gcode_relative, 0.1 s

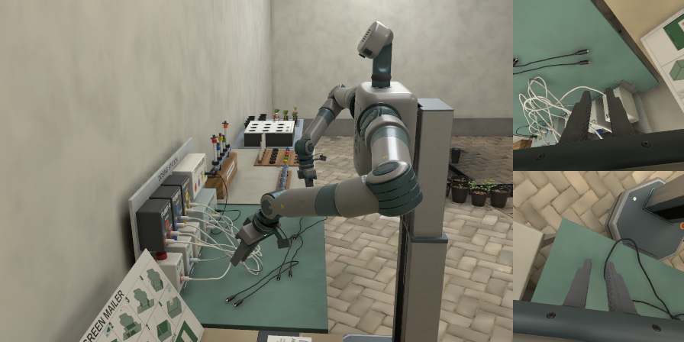R 278 -401 52, -14 12 -98, -25 96 15, 24. L 495 402 195, 47 -34 -81, 58 82 0, 25. Base. Camera 287 1671 887, 11 -94 -31, -99 -11 -3

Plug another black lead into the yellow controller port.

T1 G91 G1 X-0.2 Y0.5 Z1.5
